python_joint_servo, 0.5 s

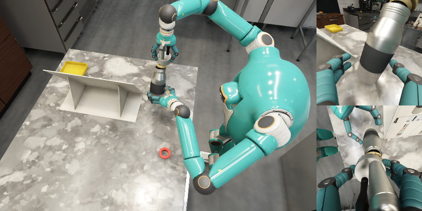R joints 114 48 -72 79 -71 102 -116, 488 -96 1167, 2 1 -100, 100 -8 1, 59, tips 0 -37 145, 12 37 146, -12 40 146. L joints 55 52 -48 121 -138 39 -59, 500 0 1019, 57 -73 -39, -79 -61 0, 90, tips 0 56 145, 12 -51 147, -12 -51 147. Torso joints 482. Base. Camera 409 697 1912, 7 -56 -82, -99 -16 2
right.servo_j([1.990, 0.835, -1.264, 1.381, -1.235, 1.784, -2.030])
right.gripper.move(0.059)
right.move_thumb(0.000, -0.037, 0.145)
right.move_index(0.012, 0.037, 0.146)
right.move_middle(-0.012, 0.040, 0.146)
left.servo_j([0.956, 0.899, -0.836, 2.108, -2.412, 0.682, -1.033])
left.gripper.move(0.090)
left.move_thumb(0.000, 0.056, 0.145)
left.move_index(0.012, -0.051, 0.147)
left.move_middle(-0.012, -0.051, 0.147)
torso.move(0.482)
base.move(0.000, 0.000, 0.000)

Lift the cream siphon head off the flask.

right.servo_j([1.940, 1.032, -1.236, 1.484, -1.232, 1.821, -2.123])
right.gripper.move(0.044)
right.move_thumb(0.000, -0.002, 0.132)
right.move_index(0.012, 0.008, 0.139)
right.move_middle(-0.012, 0.013, 0.140)
left.servo_j([1.598, 0.818, -0.947, 1.778, -1.672, 1.356, -1.177])
left.gripper.move(0.087)
left.move_thumb(0.000, 0.052, 0.145)
left.move_middle(-0.012, -0.051, 0.146)
